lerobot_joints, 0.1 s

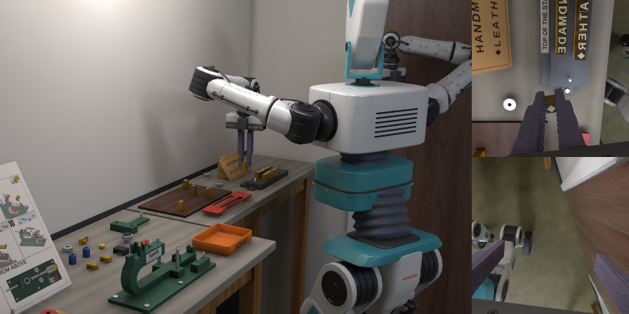R joints 10 115 20 125 -52 98 -139, 281 -340 241, 0 0 -100, 0 -100 0, 128. L joints 108 29 -107 95 -74 82 9, 468 120 87, -1 1 -100, -81 -59 1, 14. Torso joints 333. Base. Camera -1238 1365 632, 79 -56 -24, -57 -82 2
{"right_j1.pos": 9.7, "right_j2.pos": 115.0, "right_j3.pos": 20.1, "right_j4.pos": 125.4, "right_j5.pos": -52.2, "right_j6.pos": 98.0, "right_j7.pos": -139.5, "right_grip.pos": 100, "left_j1.pos": 107.9, "left_j2.pos": 28.8, "left_j3.pos": -106.8, "left_j4.pos": 95.3, "left_j5.pos": -74.5, "left_j6.pos": 81.6, "left_j7.pos": 8.9, "left_grip.pos": 11, "t1.pos": 332.7, "forward.pos": 0.0, "left.pos": 0.0, "turn_left.pos": 0.0}

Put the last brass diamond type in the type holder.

{"right_j1.pos": 9.7, "right_j2.pos": 114.9, "right_j3.pos": 20.1, "right_j4.pos": 125.3, "right_j5.pos": -52.1, "right_j6.pos": 98.1, "right_j7.pos": -139.5, "right_grip.pos": 100, "left_j1.pos": 105.8, "left_j2.pos": 18.6, "left_j3.pos": -104.7, "left_j4.pos": 86.8, "left_j5.pos": -74.2, "left_j6.pos": 81.6, "left_j7.pos": 8.1, "left_grip.pos": 0, "t1.pos": 332.7, "forward.pos": -0.1, "left.pos": 0.0, "turn_left.pos": 0.0}
